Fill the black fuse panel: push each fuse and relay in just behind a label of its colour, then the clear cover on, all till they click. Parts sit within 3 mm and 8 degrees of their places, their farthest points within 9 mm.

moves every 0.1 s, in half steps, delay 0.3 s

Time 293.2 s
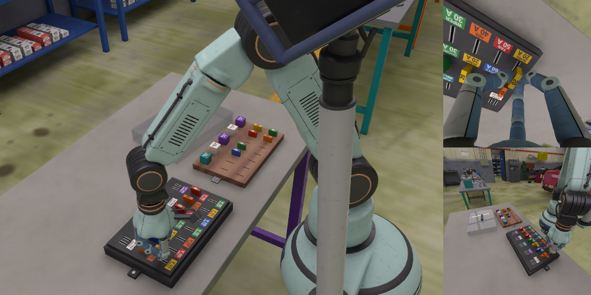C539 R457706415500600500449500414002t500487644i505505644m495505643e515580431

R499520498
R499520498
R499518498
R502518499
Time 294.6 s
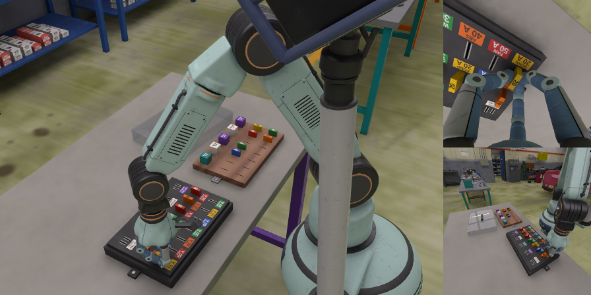C539 R457712414500600500449500414002t500487644i505505644m495505643e510583430

R499500498t500497500i502501500m498501500
R500498500t500497500i503502500m497502500
R500486500
R501472504
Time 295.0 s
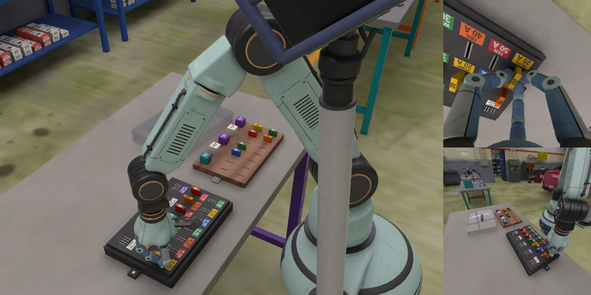C539 R457712414500600500449500414007t500484645i507507645m493507644e511583430

R507460517t500501500i504502500m496502500
R517454537i506502500m495502501
R533464565m495501501
R541480587t500498501i505501501m495501502
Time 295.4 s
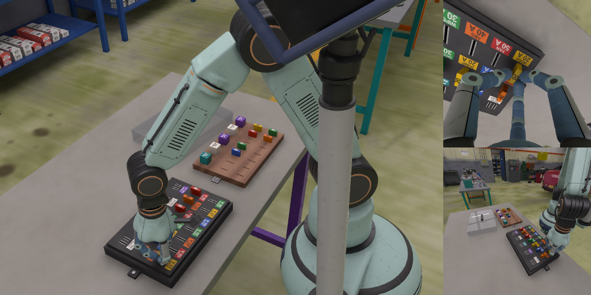C539 R458707416500600500449500414013t500483645i509509645m491509644e515580431

R545492596500500500500
R546498598t500497501i503500501m497500501
R546500598t500498501i502500501
R545500596
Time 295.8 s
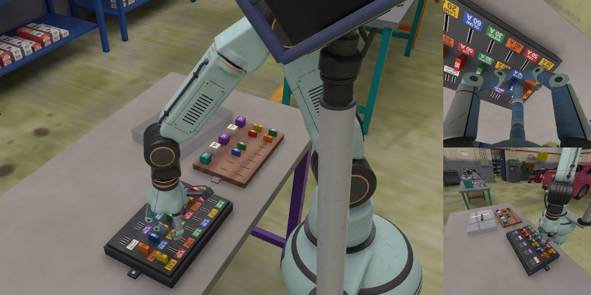C539 R466701433500600500449499414020t500482645i515510646m485510646e525575438

R545500596
R545500596
R544500599
R544500599502500499500
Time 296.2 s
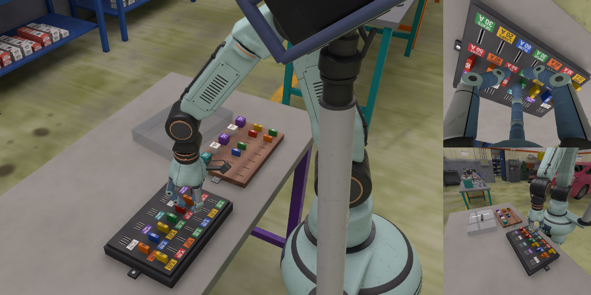C539 R476701454500600499449499414023t500480646i517510646m484510646e532573443

R546502598
R546502598
R544500599502500499500
R544500599
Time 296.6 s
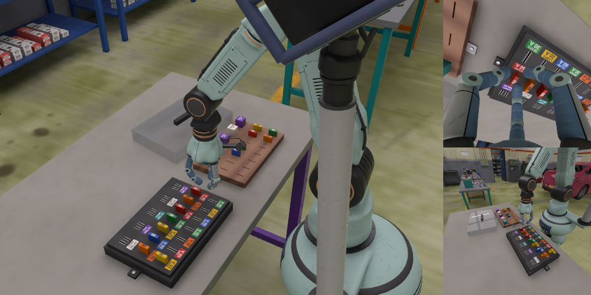C539 R486701476500600499449499414023t500480646i517510646m483510646e535573447

R544502599
R544502599
R546500600
R544500599500500500500
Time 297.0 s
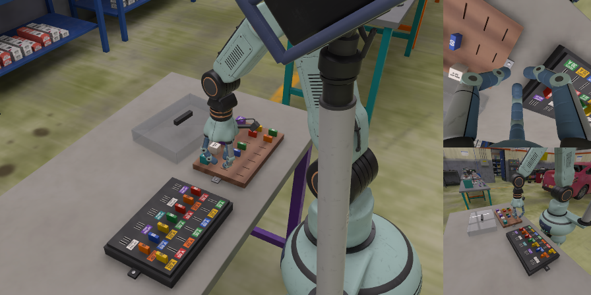C539 R496701497500600499449499414023t500480646i517510646m483510646e535574454

R544502599
R544502599
R544504599
R543510597
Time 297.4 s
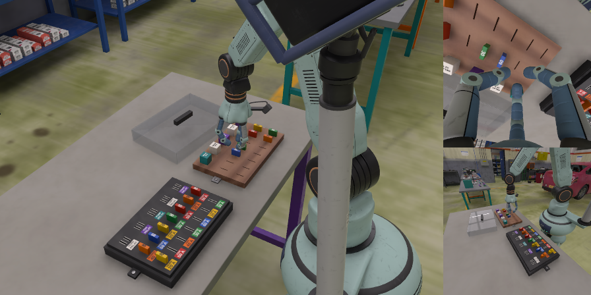C539 R506701519499600499450499414023t500480646i517510646m483510646e535577465

R540524589
R534540574
R520554545
R509560519
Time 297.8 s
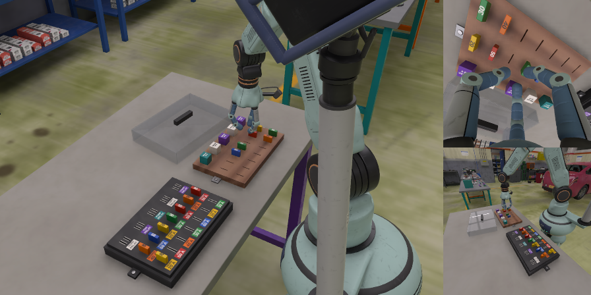C539 R516704539500600499450499414023t500480646i517510646m483510646e536584478

R500546503
R499528498
R500514497
hold
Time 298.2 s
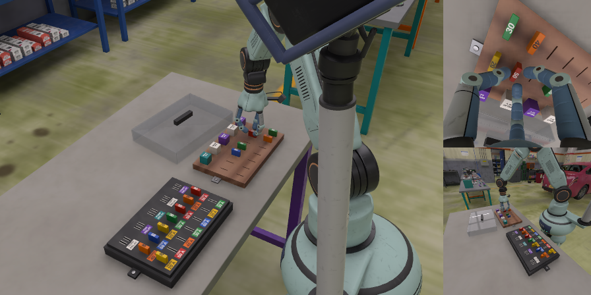C539 R519715546500600499450499414023t500480646i517510646m483510646e535590487

hold
hold
Rt500505500i496498500m503498500
hold
Rt500505500i496498500m503498500
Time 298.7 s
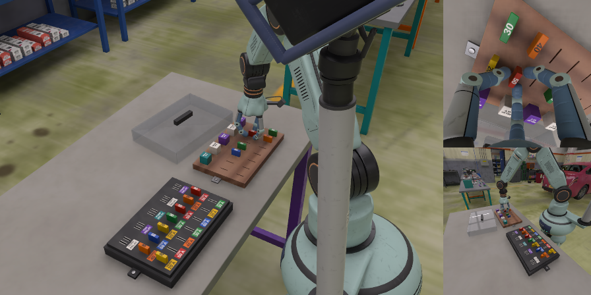C539 R519717545500600500449500414023t500480646i517510646m483510646e534591488

Rt500505500i496498500m504498500
Rt500499500i496497500
Rt500501500i499499500m501500500
Rt500517491i482489487m518489488
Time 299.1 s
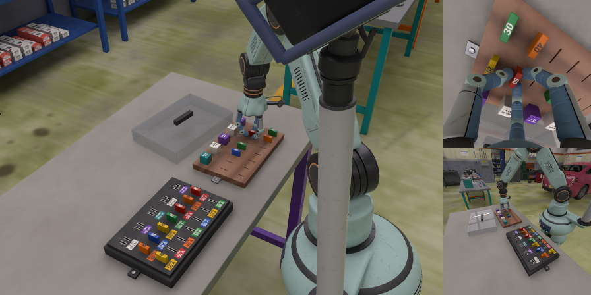C539 R519717545500600500449500414015t500485647i513508647m486508646e534591488

Rt500532479i467480469m533480470
Rt500539468i462476455m538476456
Ri466477461m533477462
Rt500537471i465477459m534477460
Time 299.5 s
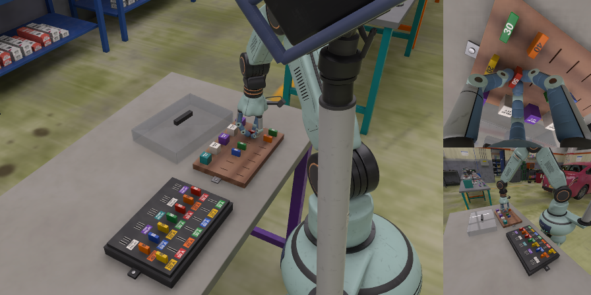C539 R519717546500600500449500414004t500487646i506506643m494506643e534591488

Rt500536471
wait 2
R499486498
R499470498
R496446491
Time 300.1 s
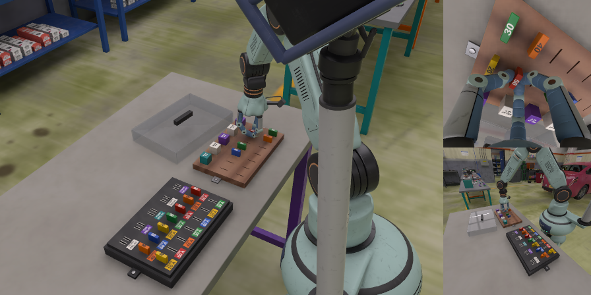C539 R519717546500600500449500414003t500488645i505506643m495506643e534591488

R489428478
R478434452
R467452427
R460472411
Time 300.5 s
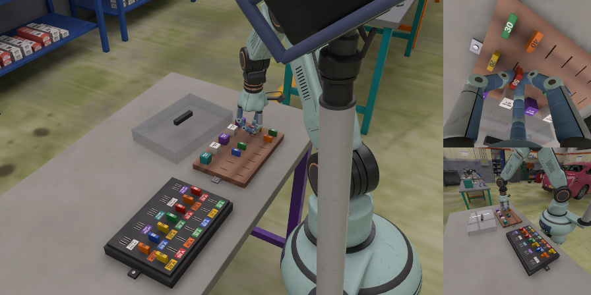C539 R518708544500600500449500414003t500488645i505507643m495507643e536585481

R456490406
R455498404
R456500406
R457500403
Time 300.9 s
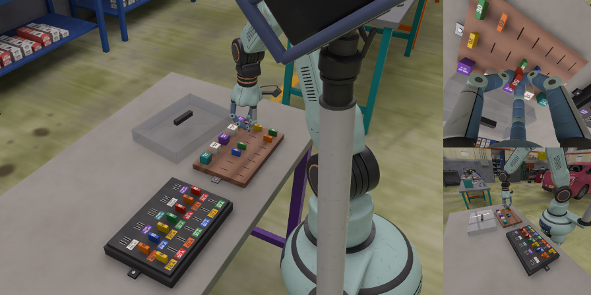C539 R510699527500600500449500414003t500488645i505507643m495507643e536578466

R455500404500500500500
R455500404
R456500406
R455500404
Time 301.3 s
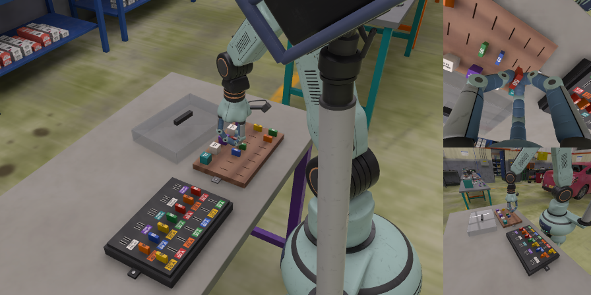C539 R501699506500600500449501414003t500488645i505507643m495507643e537574455

R455500404
R456500406
R456502406
R455500407
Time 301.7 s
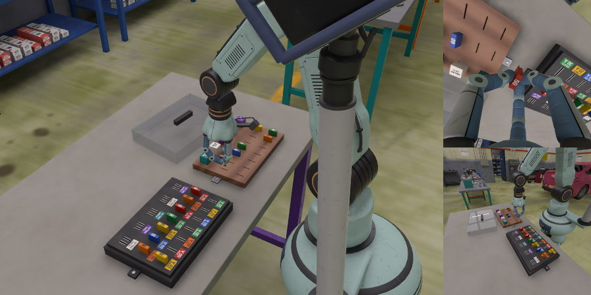C539 R491699485500600501449501414003t500488645i505507643m495507643e537572448

R452500404
R455500404
R455500404
R454500405498500501500
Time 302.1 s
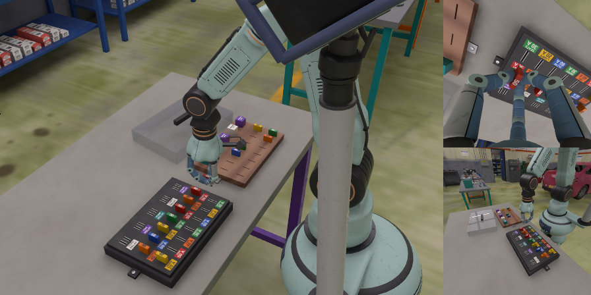C539 R481699464500600501449501414003t500488645i505507643m495507643e536572443

R454502405
R455508407
R455514411
R463522428
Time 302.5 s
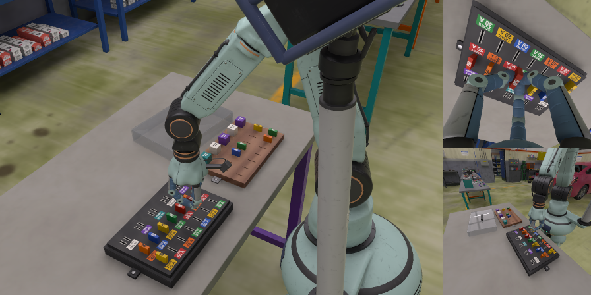C539 R472699443500600501449501414003t500488645i505507643m495507643e531573439

R474530447
R486530473
R493524490
R499512498
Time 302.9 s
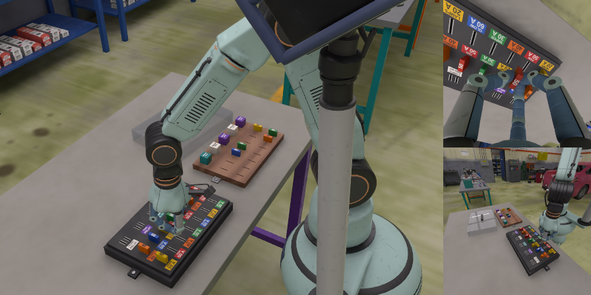C539 R463702425500600500449500414003t500488645i505507643m495507643e521577435

hold
R500500500
hold
R498502501
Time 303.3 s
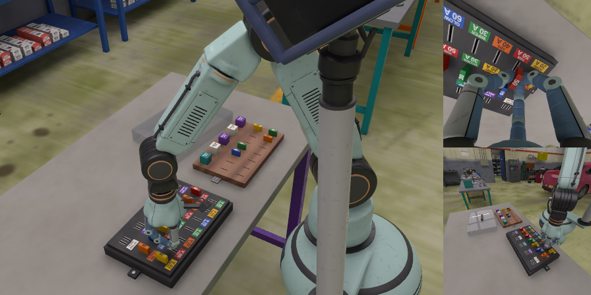C539 R462707423500600500449500414003t500488645i505507643m495507643e518578434

R498510501
R498516501
R500518503
R501518502
R500518500
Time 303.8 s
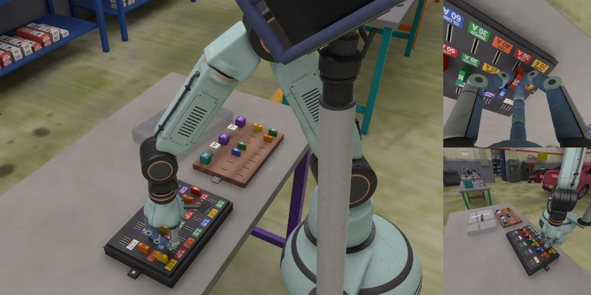C539 R462708423500600500449500414003t500488645i505507643m495507643e517579434

R500520500
R500524500
R500526500
R500524500
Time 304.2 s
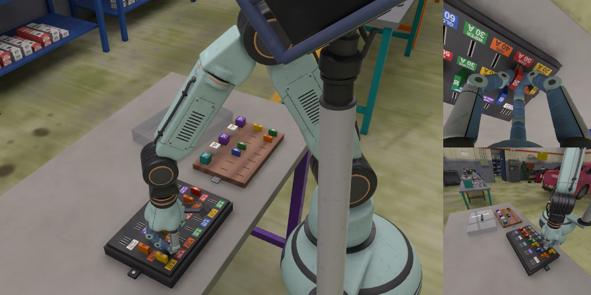C539 R462711423500600500449499414003t500488645i505507643m496507642e515580434

hold
hold
R499508498t500520489i479485483m520486484
R499502498t500500501i499500500m501500500
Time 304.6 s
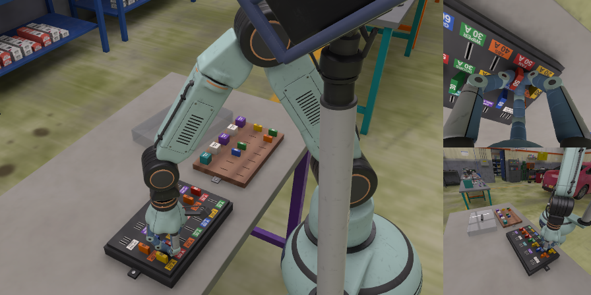C539 R462713423499600500449499414003t500489644i505507643m496507642e514581434

R497500500t500498500i501501500m499501500
R497500500t500497499i503502500m497502500
R500488500
R502472503t500499499
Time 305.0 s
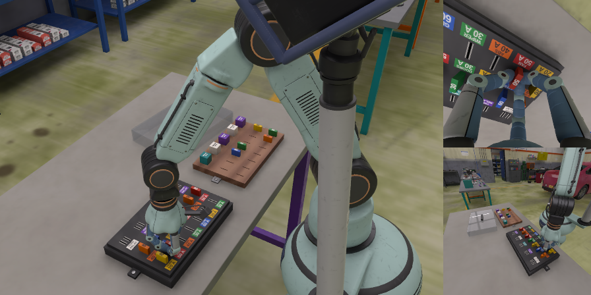C539 R462712423500600500449500414007t500486646i507508644m494508643e514581434

R510458517
R520452535
R537462562i502500500m499500500
R550478582t500498502i505500502m495500502
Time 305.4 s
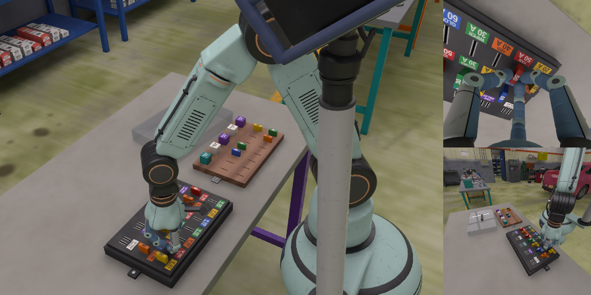C539 R463707425500600500449499414012t500484644i508510644m492510643e519578435

R557492592t500497502i506500503m493500503
R558498594t500497501i506500502m493500502
R555500593m495501501
R554502592t500499500i503501500m497501501
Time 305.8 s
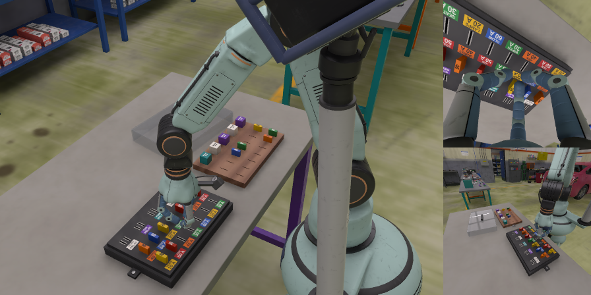C539 R473701441499600499449499414017t500482646i513509645m488509645e531573440

R555502593t500499501i502501501
R556500595
R556500595
R555502593
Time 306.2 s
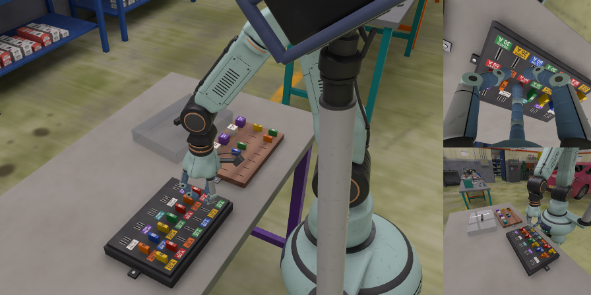C539 R485701461499600499449499414023t500480646i517510646m483510646e537572443

R554502592
R554500594502500499500
R555500596
R555502593
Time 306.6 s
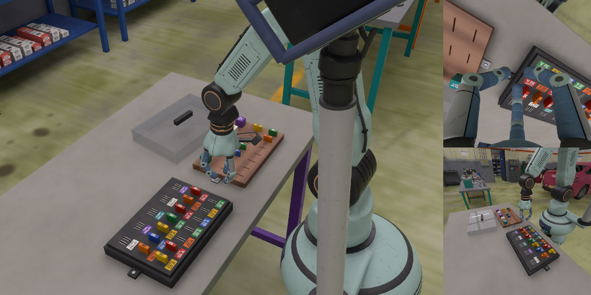C539 R497701482499600499449499414024t500480647i518510647m483510646e540572447

R556502595
R555500596
R554500594
R555502596
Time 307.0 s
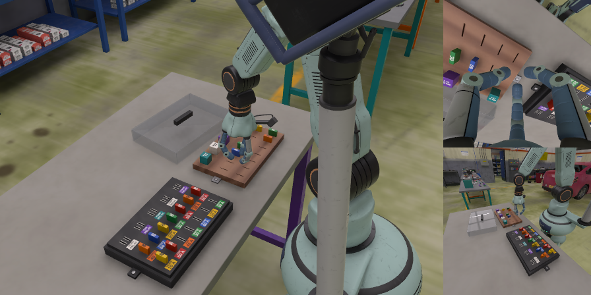C539 R509701503499600500449499414024t500480647i518510647m483510646e540573454

R555506596
R555510593
R551524587500500500500
R540540572
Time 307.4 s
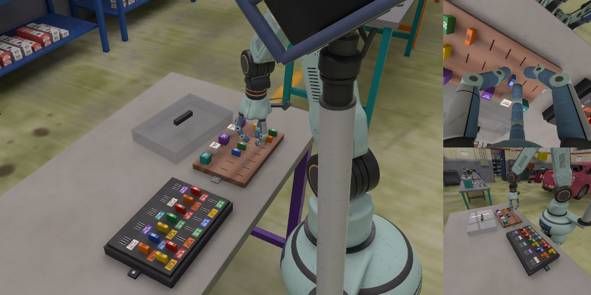C539 R521701523500600500450500414024t500480647i518510647m483510646e540576465

R526554546
R510560517
R501546504
R500530500
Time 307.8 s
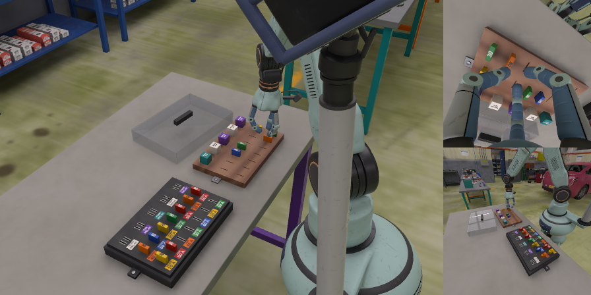C539 R530709538499600499450499414024t500480647i518510647m483510646e541583480

R500514500
R500504500
hold
hold
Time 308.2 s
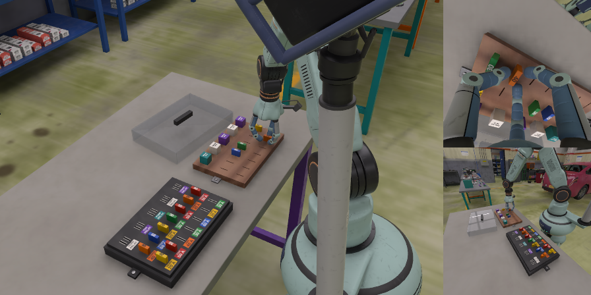C539 R530717539500600500450500414024t500480647i518510647m483510646e539587484

Rt500506500i495497500m503498501
hold
Rt500506500i495497500m504497500
Rt500506499i495497499m505497499
Rt500501499i499499499m505497499
Rt500509495i490493494m510494494
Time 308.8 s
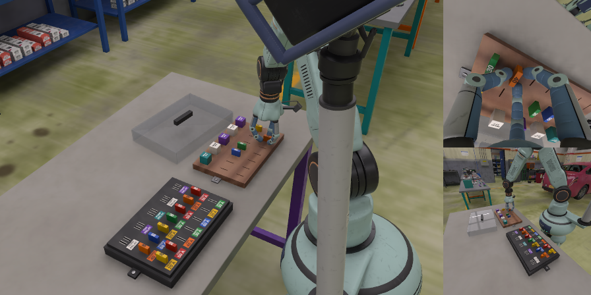C539 R530717539500600500450500414017t500485647i514508647m485509647e539587484

Rt500524485i472483478m527484479
Rt500536473i461476460m538477460
Rt500539468i464476458m535476459
Ri464476457m535477459
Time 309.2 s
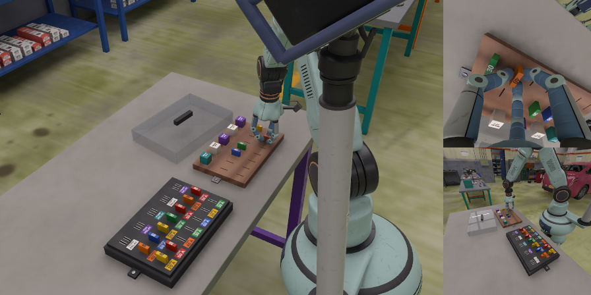C539 R530717539500600500449500414008t500486646i509507645m492507645e539587484

Rt500537470
hold
hold
R499486498
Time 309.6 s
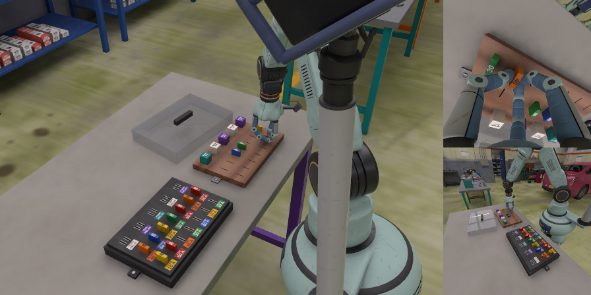C539 R530717539500600500449500414003t500488645i505506643m495506643e539587484

R498470497
R495446489
R488428479
R473434453
R458452429
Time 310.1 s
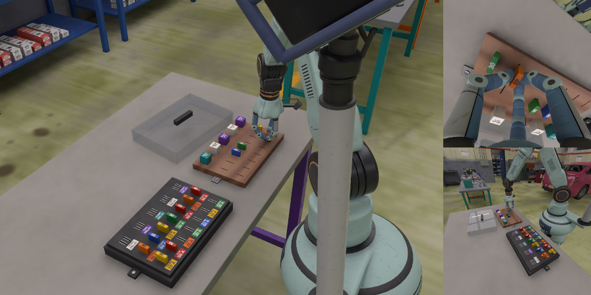C539 R530712538500600500449500414003t500488645i505506643m495506643e540583480

R449474416
R445490411
R446498408
R446500408500500500500
